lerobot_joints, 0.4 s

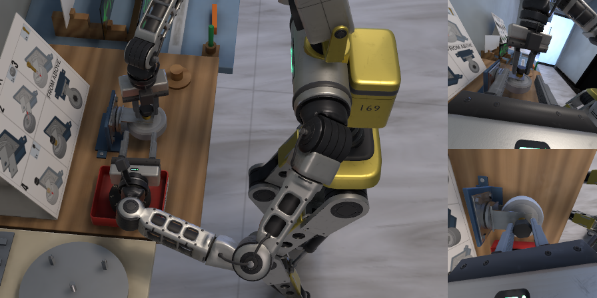R joints 110 8 -117 84 -66 70 142, 455 0 109, 0 0 -100, -97 -26 0, 34. L joints 31 39 -31 86 135 -70 97, 459 106 140, -1 -100 0, -100 1 0, 54. Torso joints 411. Base. Camera 273 1144 1576, -1 -58 -82, -100 -3 3
{"right_j1.pos": 110.4, "right_j2.pos": 7.6, "right_j3.pos": -117.0, "right_j4.pos": 83.8, "right_j5.pos": -65.6, "right_j6.pos": 70.0, "right_j7.pos": 141.7, "right_grip.pos": 31, "left_j1.pos": 31.2, "left_j2.pos": 39.2, "left_j3.pos": -31.1, "left_j4.pos": 85.8, "left_j5.pos": 135.2, "left_j6.pos": -70.2, "left_j7.pos": 97.2, "left_grip.pos": 49, "t1.pos": 410.5, "forward.pos": 0.0, "left.pos": 0.0, "turn_left.pos": 0.0}

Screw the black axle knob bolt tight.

{"right_j1.pos": 111.1, "right_j2.pos": 7.3, "right_j3.pos": -118.1, "right_j4.pos": 83.8, "right_j5.pos": -64.5, "right_j6.pos": 69.2, "right_j7.pos": 152.8, "right_grip.pos": 0, "left_j1.pos": 31.2, "left_j2.pos": 39.2, "left_j3.pos": -31.1, "left_j4.pos": 85.8, "left_j5.pos": 135.2, "left_j6.pos": -70.1, "left_j7.pos": 97.2, "left_grip.pos": 49, "t1.pos": 410.5, "forward.pos": -0.1, "left.pos": 0.0, "turn_left.pos": 0.0}
